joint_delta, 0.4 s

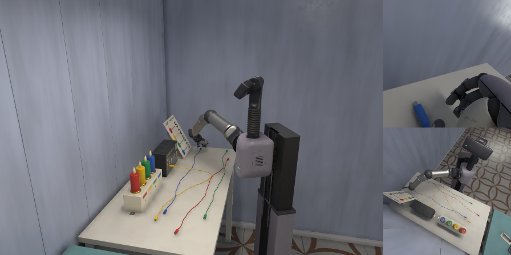R joints 136 61 -44 65 121 50 -23, 153 -732 32, 4 -45 -89, -100 -9 0, 14, tips 14 21 91, 14 58 92, 5 36 62, -9 34 55. Torso joints 775. Base. Camera 625 1319 881, -18 -93 -31, -98 19 -1

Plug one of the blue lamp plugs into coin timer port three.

R278588757299502594457501t500500500i500500500m500500500r500500500 B500500500
